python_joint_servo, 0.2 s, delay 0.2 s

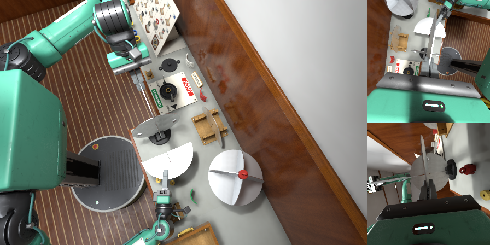R joints 3 41 -17 111 -62 55 12, 481 -148 148, 17 98 -8, 1 -9 -100, 2. L joints 86 41 -51 122 -76 96 7, 456 106 440, 11 -43 -90, -97 -24 0, 2. Torso joints 724. Base. Camera 536 -229 1021, 6 31 -95, 99 -16 1
right.servo_j([0.060, 0.711, -0.305, 1.938, -1.074, 0.957, 0.205])
right.gripper.move(0.002)
left.servo_j([1.503, 0.720, -0.888, 2.122, -1.320, 1.680, 0.128])
left.gripper.move(0.002)
torso.move(0.724)
base.move(0.000, 0.000, 0.000)

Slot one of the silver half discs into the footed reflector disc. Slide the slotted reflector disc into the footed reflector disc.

right.servo_j([0.059, 0.709, -0.303, 1.938, -1.072, 0.958, 0.202])
right.gripper.move(0.000)
left.servo_j([1.363, 0.771, -0.936, 2.206, -1.444, 1.592, 0.092])
left.gripper.move(0.000)
